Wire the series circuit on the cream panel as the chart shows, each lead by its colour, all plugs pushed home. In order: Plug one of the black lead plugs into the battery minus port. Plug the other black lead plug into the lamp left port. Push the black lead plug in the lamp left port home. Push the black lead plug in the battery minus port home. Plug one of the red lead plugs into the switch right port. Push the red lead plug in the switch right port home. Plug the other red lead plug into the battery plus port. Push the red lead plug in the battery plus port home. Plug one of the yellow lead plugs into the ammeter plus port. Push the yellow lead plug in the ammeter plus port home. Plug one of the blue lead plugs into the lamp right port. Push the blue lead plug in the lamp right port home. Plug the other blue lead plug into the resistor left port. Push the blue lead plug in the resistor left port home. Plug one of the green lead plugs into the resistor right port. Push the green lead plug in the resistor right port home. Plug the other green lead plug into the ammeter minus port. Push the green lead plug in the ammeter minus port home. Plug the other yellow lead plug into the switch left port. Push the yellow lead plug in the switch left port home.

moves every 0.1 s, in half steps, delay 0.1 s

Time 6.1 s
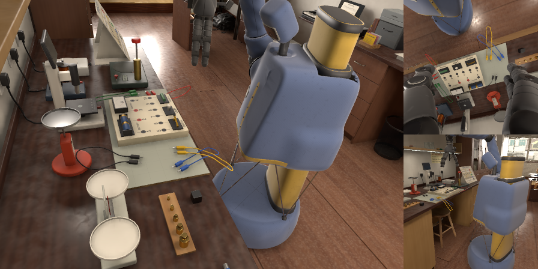C536 R509587475501600500496500400152t500408677i515590678m485590678e543512585

R503498499
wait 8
Rt500501500i500499500m500499500
Rt500509500i500491500m500491500
R501496498t500512500i500488500m500488500e514494498
Rt500511499i500489499m500489499
R504496497t500508499i500490499m500490499
Rt500506500i500489500m500489500
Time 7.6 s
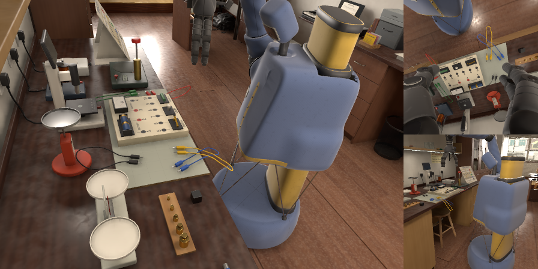C536 R509587475501600500496500400133t500421677i515577678m485577678e546511585

Rt500506500i500488500m500488500
Rt500506500i500488500m500488500
Rt500507500i500488500m500488500
R505498498t500508500i500488500m500488500
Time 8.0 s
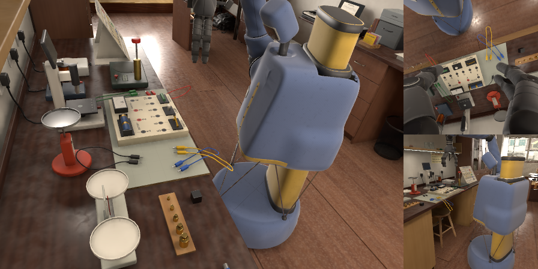C536 R509587475501600500496500400110t500429677i515562678m485562678e545511585

Rt500509500i500488500m500488500
Rt500509500i500488497m500488497
Rt500509500i500488492m500488492
Rt500509500i500487486m500487486
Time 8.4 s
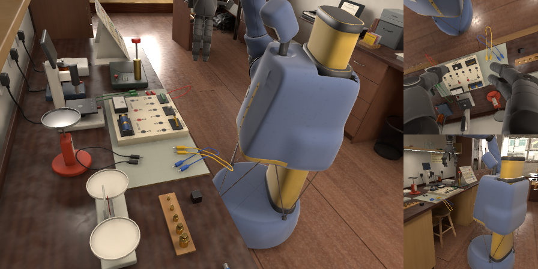C536 R509587475501600500496500400085t500440677i515547676m485547676e546511585

Rt500510500i500488486m500488486
Rt500510497i500489490m500489490
Rt500512490i500490495m500490495
Rt500512485i500491498m500491498
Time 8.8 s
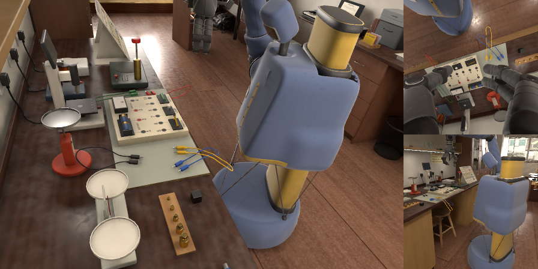C536 R509587475501600500496500400056t500452675i515531661m485531661e546511585

Rt500512486i500488500m500488500e495496502
Rt500510491i500495500m500495500
Rt500508496i500495500m500495500e485492503
Rt500506499i500497500m500497500e480492503
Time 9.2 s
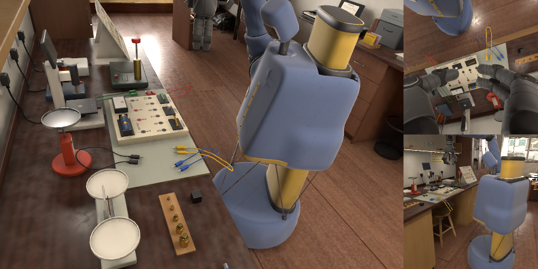C536 R509587475501600500496500400031t500468659i515521660m485521660e544510585

Rt500505500e478488504
Rt500507500e477490506
Rt500506500e477488506
Rt500506500e474486507
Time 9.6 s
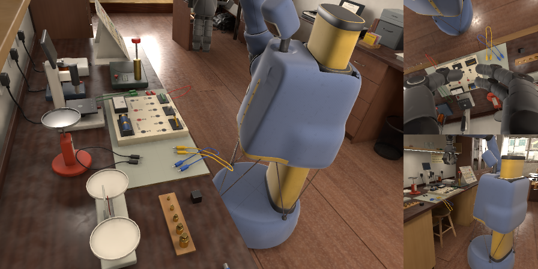C536 R509586475501600500496500400020t500475659i515518660m485518660e540508586

Rt500501500e472484506
R504500497t500501499i500498499m500498499e470484505
Rt500502500i500501500m500501500e470484505
Rt500502499i500499499m500499499e470482507
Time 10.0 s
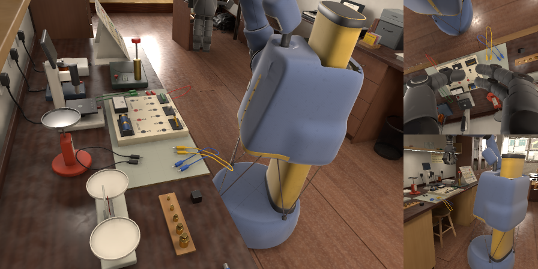C536 R509587475501600500496500400016t500478658i515517660m485517660e535504588

Rt500502500i500501500m500501500e468482506
Re466480505
Re466480505
Re466478505
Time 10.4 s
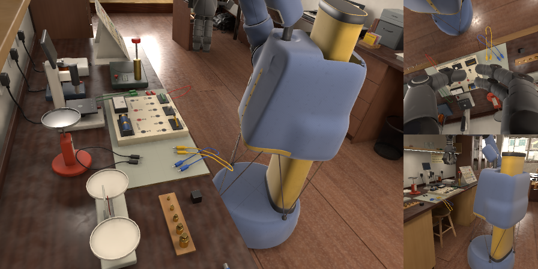C536 R509587475501600500496500400015t500480658i515518660m485518660e529500588

Re466478505
Re464478504
Re465478502
R503500499e468478502
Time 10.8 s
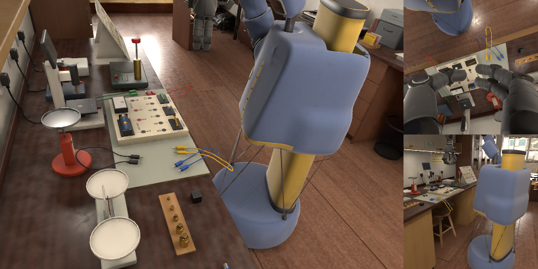C536 R509587475501600500496500400015t500481658i515518660m485518660e522495589

Re468478502
Re469478500
Re469478500
Re470478498
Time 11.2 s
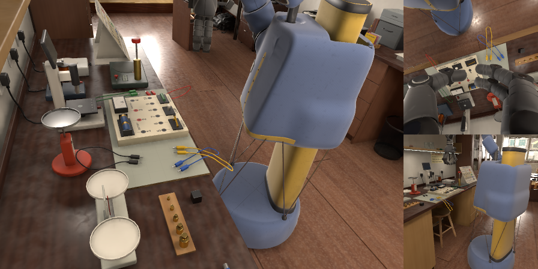C536 R509587475501600500496500400015t500481658i515518660m485518660e516490589

Re470478498
R501498498e471478499
Re474478498
Re474478498
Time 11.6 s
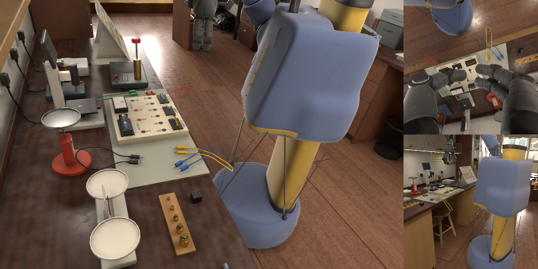C536 R509587475501600500496500400015t500481658i515518660m485518660e511485588

Re475478496
Re475478496
Re473480495
Re475478496
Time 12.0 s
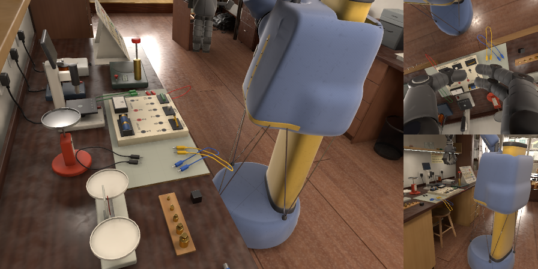C536 R509587475501600500496500400015t500481658i515518660m485518660e506480587

R503498499e475478496
Re476478494
Re476478494
Re477478493
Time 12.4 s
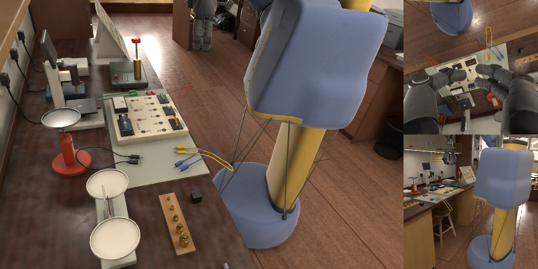C536 R509587475501600500497500400015t500481658i515518660m485518660e501475585

Re477480493
Re479480494
R503498499e479480494
Re479480494
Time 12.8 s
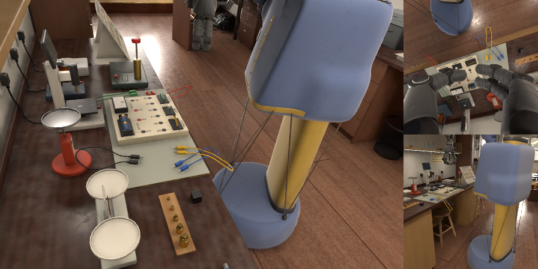C536 R509587475501600500496500400015t500481658i515518660m485518660e497470583

Re479480492
Re479480492
Re479480492
Re479480492
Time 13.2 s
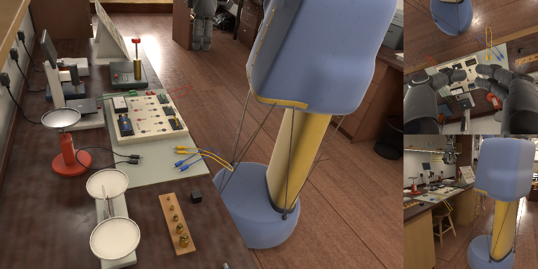C536 R509587475501600500497500400015t500481658i515518660m485518660e494466581

Re479480492
Re480480490
R503496499e484482492
Re485484495
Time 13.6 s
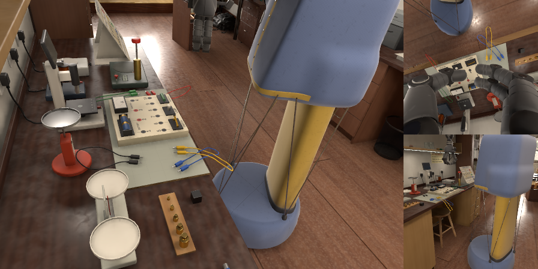C536 R509587475501600500497500400015t500481658i515518660m485518660e490461578

Re487488495
Re487488495
Re488490496
Re490490497
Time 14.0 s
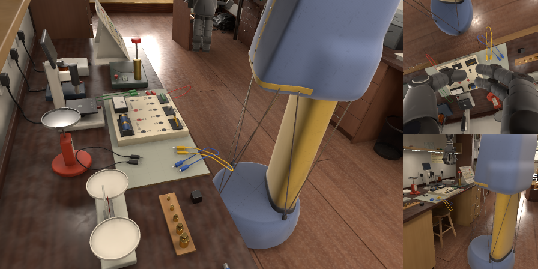C536 R509587475500600500497500400015t500481658i515518660m485518660e488459576

Re490492497
hold
Re492496498
hold
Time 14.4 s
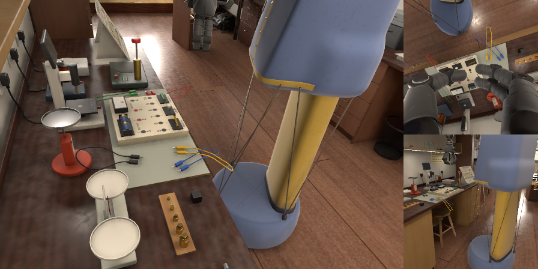C536 R509587475500600500497500400015t500481658i515518660m485518660e487457575

Re494494499
R503496499
hold
hold
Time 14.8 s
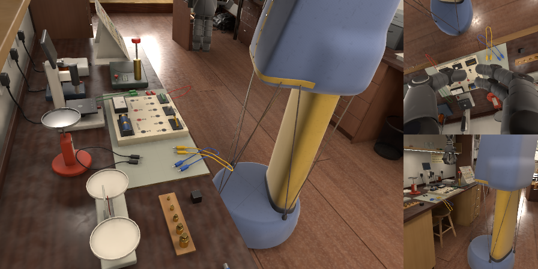C536 R509586475500600500497500400015t500481658i515518660m485518660e486456575

R503498499
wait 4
Re496500500
Re494498499
R501500498e492496498
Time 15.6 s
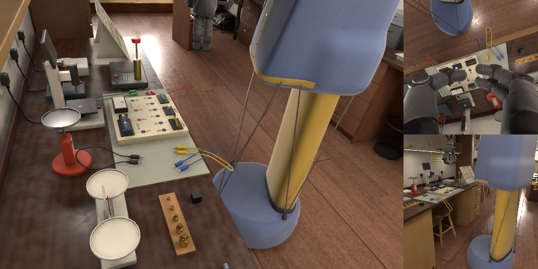C536 R509586475500600500497500400015t500481658i515518660m485518660e486456575

Re491494495
Re489492495
Re489492495
Re488492494
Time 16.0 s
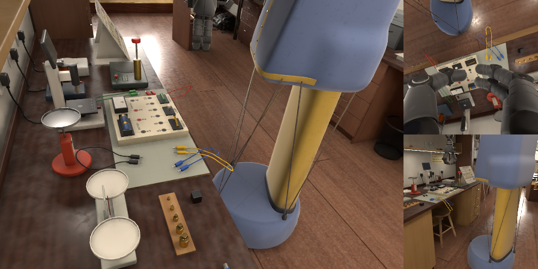C536 R509587475500600500497500400015t500481658i515518660m485518660e484454573

Re486488493
Re485486490
R503500499500500500500e485486490
Re485486490
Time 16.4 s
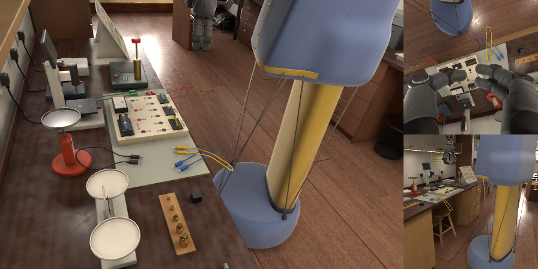C536 R509587475500600500497500400015t500481658i515518660m485518660e482451570

R503498499e485486490
Re485486490
Re485486490
Re485486490
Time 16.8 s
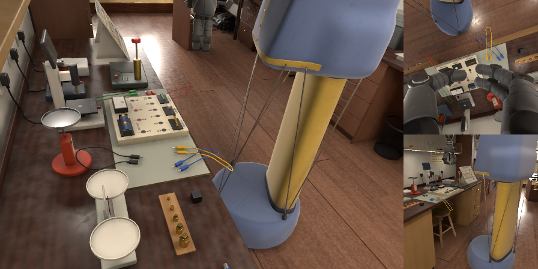C536 R509587475501600500497500400015t500481658i515518660m485518660e479448568

Re486486488
Re486486488
Re485486490
Re485486490
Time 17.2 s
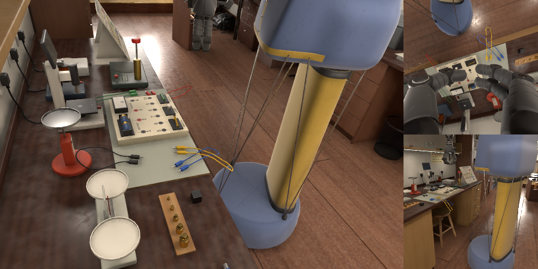C536 R509587475501600500497500400015t500481658i515518660m485518660e477445564

Re488486489
Re488488489
Re487488491
Re488488489
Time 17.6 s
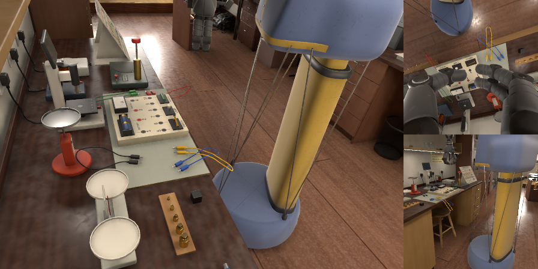C536 R509587475501600500497500400015t500481658i515518660m485518660e475442561

Re488488489
R503496499e488486492
Re490486493
Re490488493
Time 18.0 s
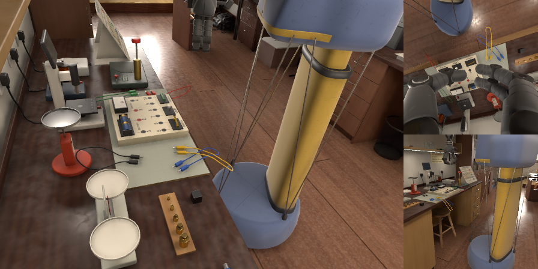C536 R509587475501600500497500400015t500481658i515518660m485518660e473439558

Re490490493
Re490490493
Re493492496
R503496499e494494499
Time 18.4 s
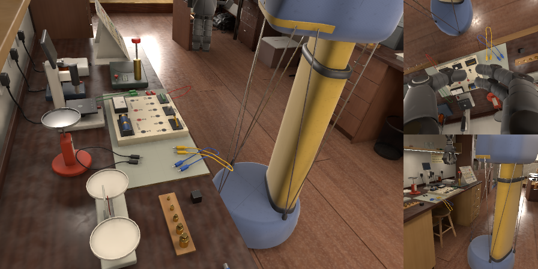C536 R509587475500600500497500400015t500481658i515518660m485518660e472437556

Re495498502
hold
hold
hold
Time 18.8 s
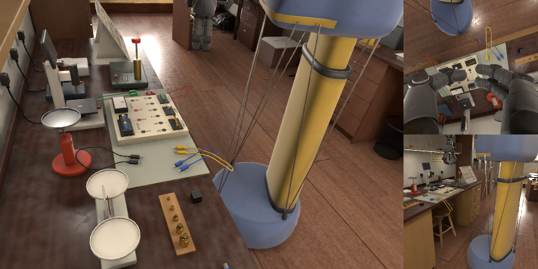C536 R509586475500600500497500400015t500481658i515518660m485518660e471436555

hold
hold
B499503501
B497510505
B495520510
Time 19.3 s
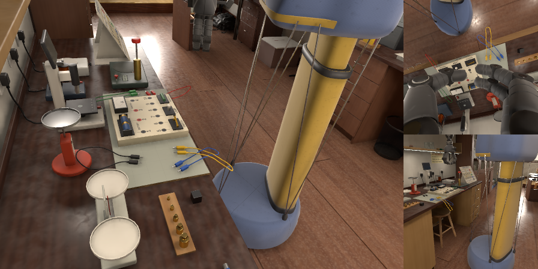C536 R510586474500600500497500400015t500481658i515518660m485518660e472436553

B492530515
B489540519
B487548523
B485554527
